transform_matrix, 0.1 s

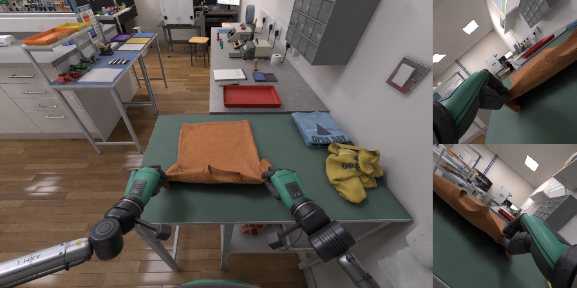R 385 -156 960, 58 15 -80, 77 21 60, 0, tips 15 48 121, 20 61 126, 3 56 124, -12 52 122, -28 54 109. L 396 165 963, 60 -10 -79, -79 12 -61, 0, tips 14 -45 123, 21 -50 125, 3 -52 126, -13 -47 122, -27 -49 110. Base. Head 0 44. Camera 93 0 1426, 70 0 -71, 0 -100 0
right matrix: -0.258 0.774 0.578 0.385 0.966 0.210 0.150 -0.156 -0.005 0.597 -0.802 0.960; gripper: 0.000; thumb: 0.015 0.048 0.121; index: 0.020 0.061 0.126; middle: 0.003 0.056 0.124; ring: -0.012 0.052 0.122; little: -0.028 0.054 0.109
left matrix: -0.153 -0.786 0.600 0.396 -0.988 0.118 -0.099 0.165 0.007 -0.608 -0.794 0.963; gripper: 0.000; thumb: 0.014 -0.045 0.123; index: 0.021 -0.050 0.125; middle: 0.003 -0.052 0.126; ring: -0.013 -0.047 0.122; little: -0.027 -0.049 0.110
base: 0.000 0.000 0.000
head: -0.001 0.767

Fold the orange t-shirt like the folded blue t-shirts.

right matrix: -0.257 0.747 0.613 0.373 0.966 0.205 0.156 -0.156 -0.009 0.632 -0.775 0.950; thumb: 0.019 0.067 0.111; index: 0.020 0.040 0.118; middle: 0.004 0.051 0.122
left matrix: -0.154 -0.762 0.629 0.386 -0.988 0.112 -0.106 0.165 0.010 -0.638 -0.770 0.954; thumb: 0.019 -0.073 0.108; index: 0.019 -0.033 0.117; middle: 0.005 -0.041 0.120
